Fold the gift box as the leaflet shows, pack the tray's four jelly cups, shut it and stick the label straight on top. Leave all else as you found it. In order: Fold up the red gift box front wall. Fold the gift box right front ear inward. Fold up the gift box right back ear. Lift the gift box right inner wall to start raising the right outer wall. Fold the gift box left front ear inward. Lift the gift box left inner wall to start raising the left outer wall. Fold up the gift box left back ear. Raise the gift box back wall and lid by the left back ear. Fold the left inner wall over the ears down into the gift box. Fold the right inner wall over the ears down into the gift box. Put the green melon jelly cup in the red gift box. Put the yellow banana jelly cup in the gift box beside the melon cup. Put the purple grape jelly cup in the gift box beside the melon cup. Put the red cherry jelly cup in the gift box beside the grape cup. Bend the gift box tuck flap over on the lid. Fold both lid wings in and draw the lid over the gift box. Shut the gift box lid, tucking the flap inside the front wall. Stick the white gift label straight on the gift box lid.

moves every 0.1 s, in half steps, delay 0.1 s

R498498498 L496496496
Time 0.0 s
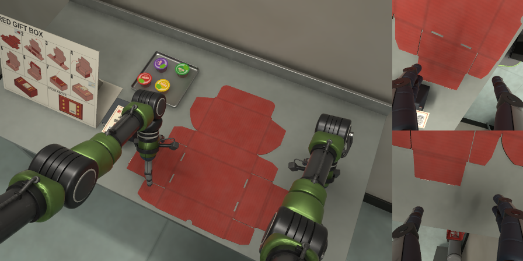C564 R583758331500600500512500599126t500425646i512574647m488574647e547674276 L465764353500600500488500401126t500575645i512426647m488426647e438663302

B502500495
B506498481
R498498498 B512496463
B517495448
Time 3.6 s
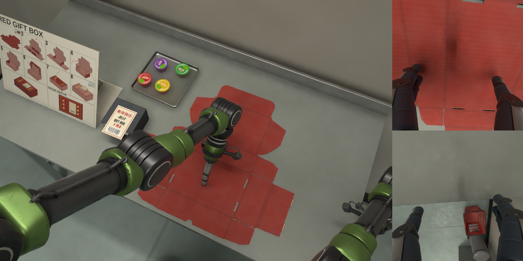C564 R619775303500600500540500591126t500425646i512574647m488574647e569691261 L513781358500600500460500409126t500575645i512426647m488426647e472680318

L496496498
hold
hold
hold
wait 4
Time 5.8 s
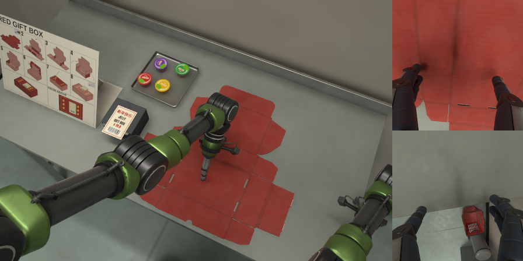C564 R616775311504600509549491587113t500434646i512565647m488565647e566693260 L511779363503600504460505408126t500575645i512426647m488426647e469683316

R445488575533544495500t500511499i500489499m500489499 L465462559515496487500
R445488571530546499500t500511500i500489500m500489500 L465462559515498489500
R446490565530546503500t500512500i500488500m500488500 L463464559517498489500
R444492561528548506500t500513496i500487496m500487496 L459468559517496489500
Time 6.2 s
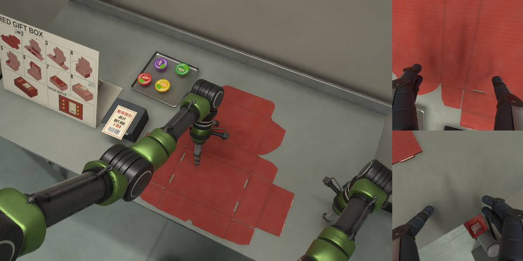C564 R606774325512596525570473566087t500447645i512552647m488552647e559698257 L505772375510599513463516408126t500575645i512426647m488426647e461689314

R441498555525548510500t500512492i500488492m500488492 L455474558517496489500
R439500551523548512500t500513485i500487485m500487485 L451478556517496491500
R440504547521548516500t500510497i500494499m500494499 L447486553519496492500
R440508543518546520500t500501497i500499497m500499497 L443492551521496492500
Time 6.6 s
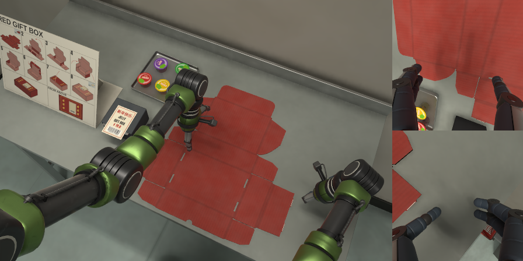C564 R596773336516592535588470538053t500464635i512534636m488534636e553701254 L497768386516596524467528410126t500575645i512426647m488426647e454692314

R440512539516546522500t500503499i500498499m500498499 L439500549521496492500
R439516533514546523500t500515493i500488494m500488494 L440506545521496494500
R437518529512546527500t500502495i500499496m500499496 L438510541521496494500
R437518527511544529500t500507496i500495498m500495498 L434510536520496496500
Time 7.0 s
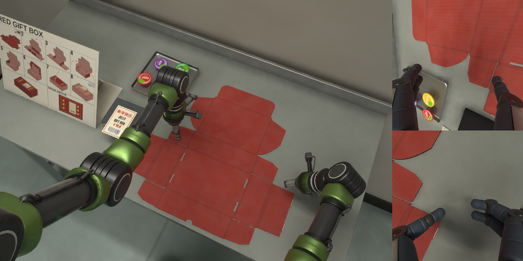C564 R585776343515591539598481507038t500473632i512528634m488528634e549703251 L487768395520591536471541413126t500575645i512426647m488426647e448695312

R436516522509542533500t500493498i500504497m500504497 L433506534520496496500
R436514520507542533500i500503498m500503498 L435504530518496496500
R436512518507542535500t500494500 L454502520514498497500
R440510515505538535500
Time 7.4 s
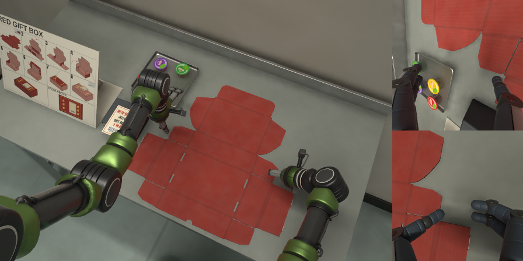C564 R573779348507591540598501480045t500468629i512531631m488531631e545705249 L475769402522586547474551418126t500575645i512426647m488426647e442698309

R459504510504526524500
hold
hold
hold
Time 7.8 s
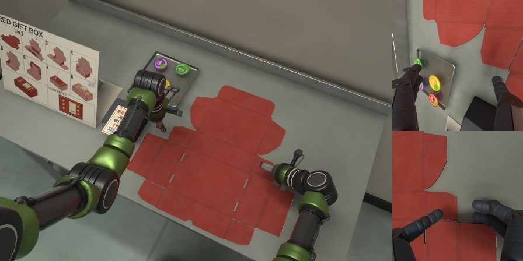C564 R567780350501591541593514465047t500467630i512532631m488532631e543706248 L474769403522585549474553419126t500575645i512426647m488426647e440699308

hold
hold
hold
R500498496 L498496496
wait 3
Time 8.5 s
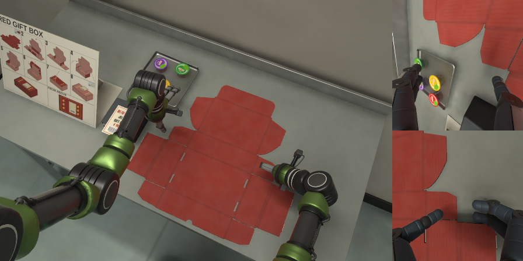C564 R567780349501591541593515466048t500467630i512532631m488532631e543706247 L473769403522585549474553419126t500575645i512426647m488426647e440699308

R499518494 L500520496500498500500
R499538492 L500540496
R497540490502498498500 L501542492
R497526488 L503526490
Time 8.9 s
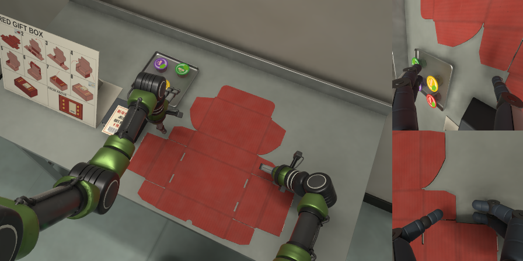C564 R567783349501591541593515466048t500467630i512532631m488532631e543706248 L474772402521585549474553419126t500575645i512426647m488426647e441699308

R493512483 L506510482500500500500
R490504475498500500500 L506508472498498498500
R497504462496500504500 L503508462495486491500
R508504451491500505500m500502501 L496510453491470483500t500503499
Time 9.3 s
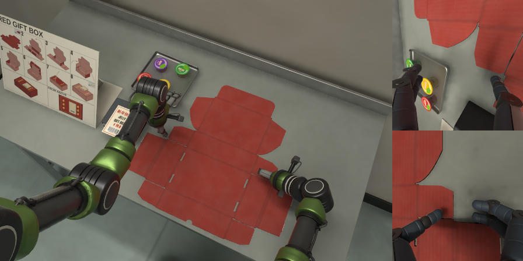C564 R566786346502591542593514466047t500467630i512532631m488531630e543706246 L474775400521585548474552419126t500572647i512426647m488426647e441699307

R522504438488502505500 L491512443488456475500t500505498
R525502428485500507500m500503502 L488514433487448471500
R524502430485500507500m500504502 L488516431486448473500t500507497
R522502438487500507500m500504502 L490516437488454477500t500508497
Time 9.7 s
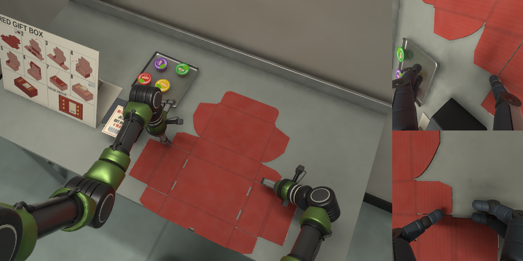C564 R569787337499593536593514465047t500467630i512532631m488530629e542708241 L473776392520586546500547412126t500571647i512426647m488426647e437704299

R514502459 L494514455491470485500t500508496
Rm500504502 L496510476497486492500t500508496
Rm500504502 L499508490
hold
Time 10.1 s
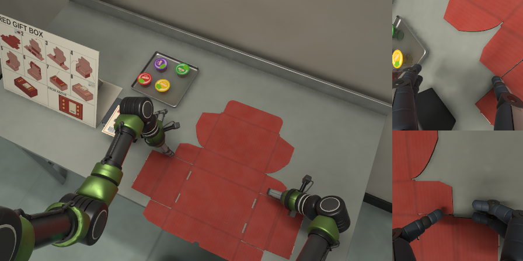C564 R571787328497595531592515465047t500467630i512532631m488531630e542708239 L472777383520587545524540411126t500575645i512426647m488426647e434707292

Rm500505503
R500498498 L500502496t500497500i500504500m500504500
R502476502 L502478500t500487501i500512500m500512500
R497452508 L508456503502496500500t500486501i500512500m500512500
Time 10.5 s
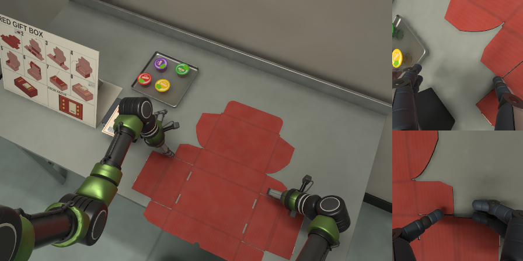C564 R571787328497595531592515464047t500467630i512532631m488531630e542708238 L472777383521587544524539411126t500576644i512427647m488427647e434707292

R459448506508504505500m500501500 L525460492498484498500t500487501i500511500m500511500
R416460500513508509500m500498499 L539482469492468495500t500488500i500511500m500511500
R384470490519512512500m500497498 L548492452488458495500t500489500i500511500m500511500
R379470483519514514500 L551488444486456495500t500489500i500511500m500511500
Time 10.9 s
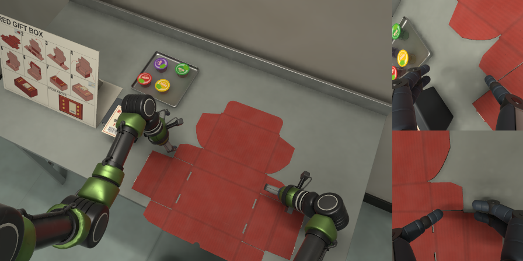C564 R565779330495594534591518463049t500467630i512532631m488535632e537710234 L476772382517588545533538413099t500559646i512442647m488442647e435707290

R380468473519516516500 L552482440485456493500t500489498i500511498m500511498
R384468468516518518500 L552484436481456492500t500489494i500511494m500511494
R389470456514518519500 L550496434479458492500t500488488i500512488m500512488
R394474446512520521500 L548510430477458492500t500489491i500508494m500508494
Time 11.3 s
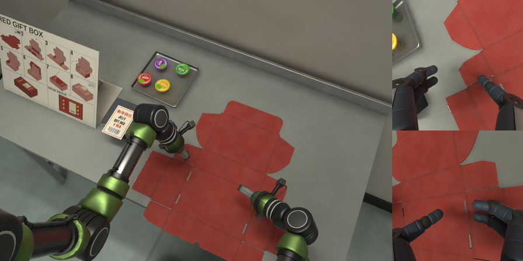C564 R543774326491589545585530457048t500467630i512532631m488532631e527711217 L485770372509591540557528423070t500545644i512457645m488457645e435709284

R400484433510522521500 L545524426476458494500t500485497i500510498m500510498
R406492423508522521500 L543532422474460494500t500496493i500503493m500503493
R418502412504524520500 L543540420474462494500t500493497i500506497m500506497
R430512405502524522500 L542544417472462494500t500505497i500497497m500497497
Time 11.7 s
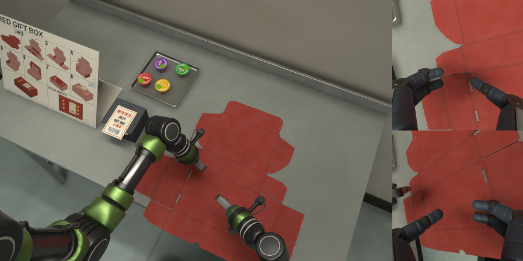C564 R525770315487585552574543448048t500467630i512532631m488532631e521709197 L493773358503596527577515438044t500530635i512469637m488469637e436710279

R443520398498526522500 L542542417470462493500t500498498i500501499m500501499
R453524393496526522500 L537536421472464494500t500504497i500498496m500498496
R466524389492528519500 L525524444480476496500t500502498
R476520389490526517500 L513510471i500499498m500499498
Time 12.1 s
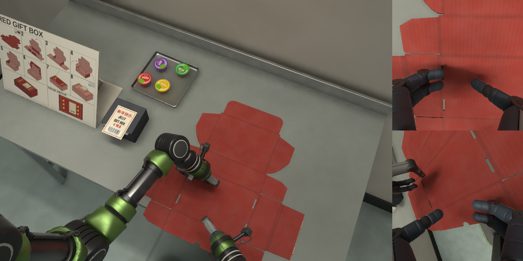C564 R513773298484583553558552437048t500467630i512532631m488532631e523702178 L501781343502599510590503456044t500530630i512469633m488469633e435710276

R487514423491518511500
R495506461
hold
hold
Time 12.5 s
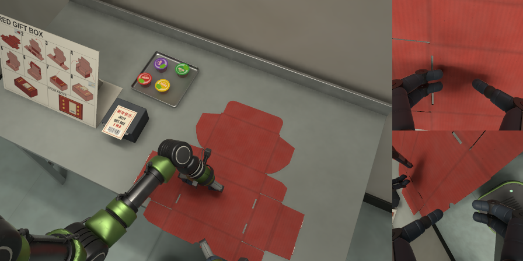C564 R510776283484584551545553428048t500467630i512532631m488532631e529696167 L503783339502600506592500460048t500533630i512468631m488468631e435710275

hold
hold
hold
R498528500 L500516498500500498500
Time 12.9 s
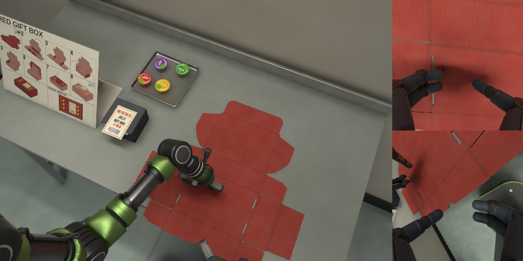C564 R510776283484584551545552428048t500467630i512532631m488532631e528696167 L502783340502600506592500460048t500533630i512468631m488468631e435710275

R500556504 L500532498
R503574510 L500542498
R506568521 L500538500
R510546541 L498524498
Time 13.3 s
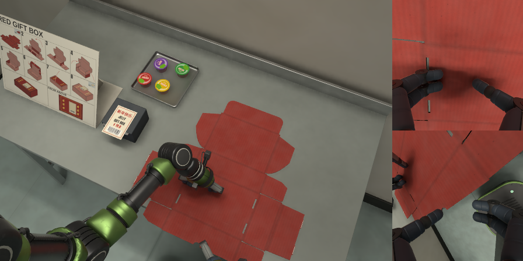C564 R511785284483584551545553428048t500467630i512532631m488532631e528698171 L503788340503600506592499460047t500533629i512468631m488468630e435710276

R513522555 L496520498
R508494549502500498500 Lm500500502
R498476528502500496500 Lt500501502
R495456514501494494500 Lm500500503
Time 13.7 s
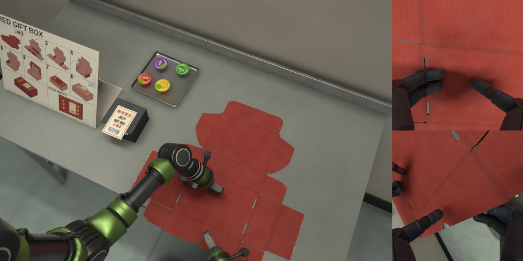C564 R512789292484584552546553429048t500467630i512532631m488532631e525703180 L503788340504600506592499460047t500532628i512468630m488468629e436710276

R497446514497486492500 Lt500501503i500499501
R502440524493478491500 Lt500502503
R507440535489472489500i500496499 Lt500502503m500500504
R514448547487470487500i500493498
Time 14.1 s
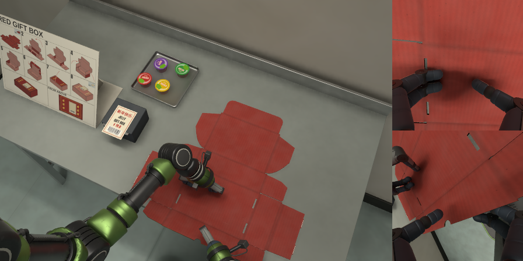C564 R512780294483586549554550432051t500467630i512538632m488532631e525702178 L503788340504600506592499460047t500532629i512468631m488468629e436710276

R521458558487468485500i500490497 Lt500503503
R526472569487466485500i500489497
R527486575489464485500i500488497
R526504571489464485500i500489497 Lm500499504
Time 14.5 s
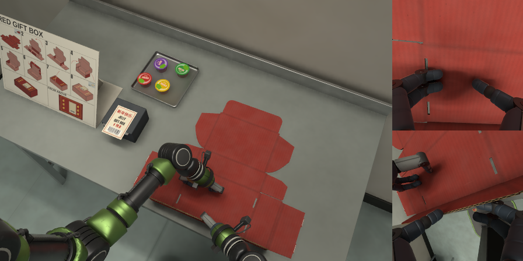C564 R515773304482590539571540441050t500467630i512536631m488532631e522706188 L503788340504600506592499461047t500533629i512468631m488469630e436710276

R523518562491466487500i500491497 Lt500503503
R518522546493472489500
R513520531497478494500i500497500 Lm500498504
R506514519498486496500i500500501
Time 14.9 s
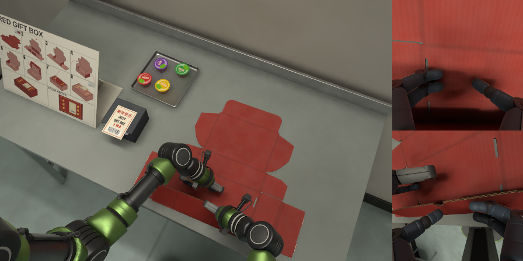C564 R519776313482593531583531454045t500467630i512526628m488532631e525710205 L503788340504600506592499461047t500533630i512467631m488469630e436710276

Ri500502502 Lm500497504
Ri500503503
Ri500505504
Ri500506504 Lt500503502m500496504
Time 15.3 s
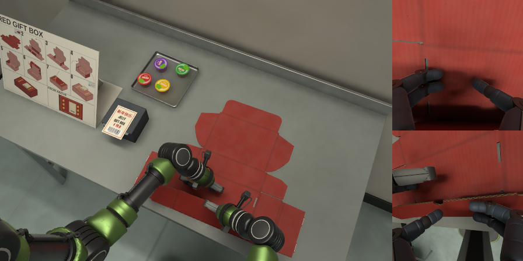C564 R519777314483594530585529457045t500467630i512526627m488532631e525711208 L503788340504600506592499461047t500533630i512467631m488469630e436710276

Ri500507505
Ri500508505
Ri500509505 Lm500495504
Ri500510505
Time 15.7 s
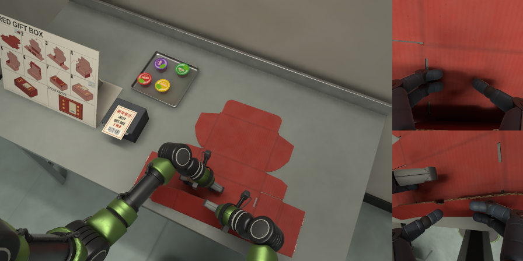C564 R519777314483594530585529457045t500467630i512527629m488532631e525711208 L503788340504600506592499461047t500533630i512467631m488469630e436710276

hold
Ri500511504 Lm500494504
Ri500512504
Ri500513504
Ri500514505 Lt500503501m500493503
hold
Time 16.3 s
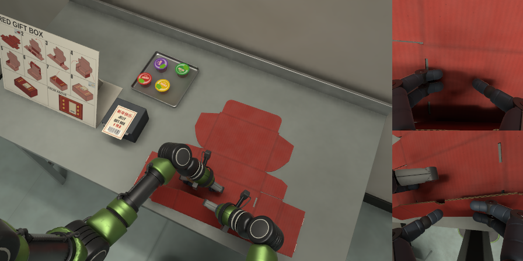C564 R519776314483594530586529457046t500467630i512528629m488532631e525711208 L503788340504600506592499461047t500533630i512467631m488469630e436710276

Ri500515505
Lm500492504
Ri500516504
Ri500516504 Lt500503502i500501499
R506504499500500504500i500517504 Lm500491504
R510478479499500514500
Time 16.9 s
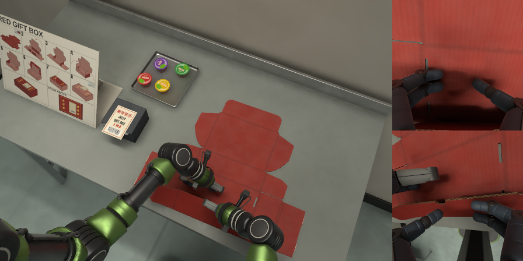C564 R519776314483594530586529457047t500467630i512531630m488532631e525711208 L503788340504600506592499461047t500533629i512468631m488469630e436710276

R516450453500500526500i500515504
R525430426503502536500 Lm500491505
R536428411506504541500i500503501 Lt500503503m500491505
R558452411505504537500i500498500 Lm500491505
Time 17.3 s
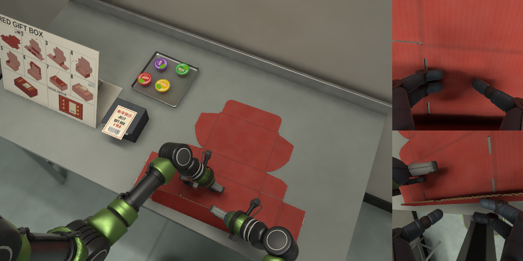C564 R522767305469590531579542456054t500467630i512545634m488532631e522710203 L503788340504600506592499461047t500532629i512468630m488468630e436710276

R579482421501504528500i500495499 Lt500504503
R591512428498504520500i500490498 Lm500491505
R589532430498504518500i500490497
R569558430501508516500i500492498 Lm500490505
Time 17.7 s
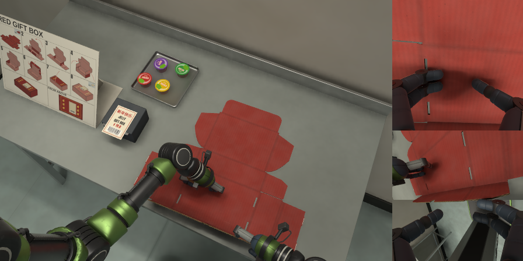C564 R536764290455583533570556455051t500467630i512538633m488532631e514709204 L503788340504600506592499461047t500532629i512468630m488468630e436710276

R546574436503512512500
R522560458503510506500i500498499 Lt500505503
R508530479
Lt500506503
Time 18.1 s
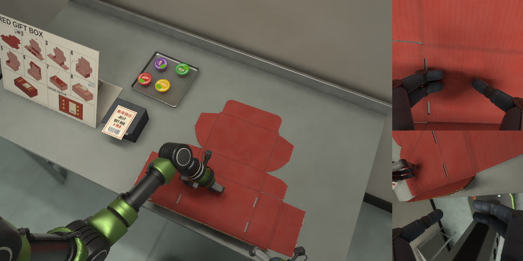C564 R544775280451578538562562453048t500467630i512532631m488532631e513710210 L503788340504600506592499461047t500532629i512468630m488468630e436710276

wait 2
Lm500490506
R500502502
R487504513502500504500 Lm500489506
R467510533507500513500 L494520495t500506502
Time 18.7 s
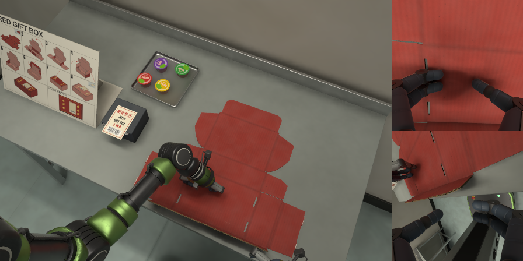C564 R544775280451579538563562452048t500467630i512532630m488532631e513710210 L503788340504600506592499461047t500532630i512468630m488468630e436710276

R468506545509498515500
R496498548 Lt500507502
R522490546504496502500
R528486547500490498500 Lm500488505
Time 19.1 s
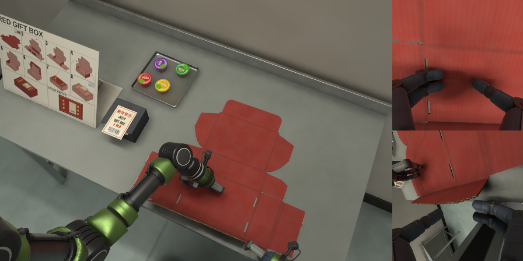C564 R540776287446574540559567455048t500467630i512532630m488532631e517710211 L503788340504600506592499461047t500533630i512468630m488469631e436710276

R521486554497482494500
R510486565491476485500
R491490576488474479500
R471494582486476473500 Lm500487505
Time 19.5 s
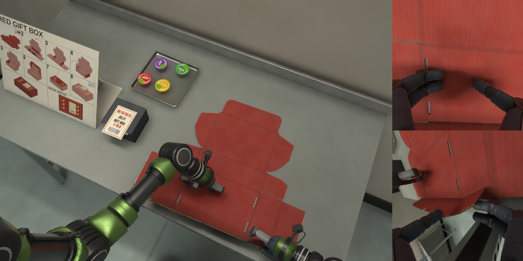C564 R544774296445577534565564460048t500467630i512532630m488532631e525711217 L503788340504600506592499461048t500533630i512468630m488468631e436710276

R451498576486480473500
R436500563488484473500
R430500546490490477500
R431500530493494483500
